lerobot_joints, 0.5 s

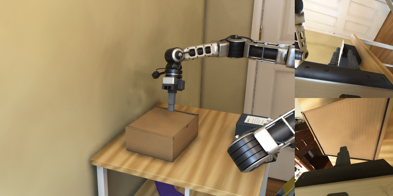R joints 94 20 -95 62 -69 76 50, 558 -53 144, -2 35 -94, -18 -92 -34, 0. L joints 64 31 -125 122 -111 -24 65, 179 -94 73, -15 -99 -3, 0 3 -100, 25. Torso joints 358. Base. Camera 337 1217 652, 23 -91 -34, -97 -24 0
{"right_j1.pos": 93.5, "right_j2.pos": 19.8, "right_j3.pos": -95.0, "right_j4.pos": 62.3, "right_j5.pos": -68.9, "right_j6.pos": 75.6, "right_j7.pos": 50.0, "right_grip.pos": 0, "left_j1.pos": 64.0, "left_j2.pos": 30.9, "left_j3.pos": -124.8, "left_j4.pos": 122.3, "left_j5.pos": -110.9, "left_j6.pos": -23.7, "left_j7.pos": 65.1, "left_grip.pos": 23, "t1.pos": 357.6, "forward.pos": 0.0, "left.pos": 0.0, "turn_left.pos": 0.0}

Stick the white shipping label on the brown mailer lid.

{"right_j1.pos": 93.5, "right_j2.pos": 19.9, "right_j3.pos": -95.0, "right_j4.pos": 62.3, "right_j5.pos": -68.9, "right_j6.pos": 75.6, "right_j7.pos": 50.0, "right_grip.pos": 0, "left_j1.pos": 58.5, "left_j2.pos": 26.3, "left_j3.pos": -118.8, "left_j4.pos": 119.7, "left_j5.pos": -105.1, "left_j6.pos": -19.4, "left_j7.pos": 58.7, "left_grip.pos": 20, "t1.pos": 357.6, "forward.pos": 0.1, "left.pos": 0.0, "turn_left.pos": 0.0}
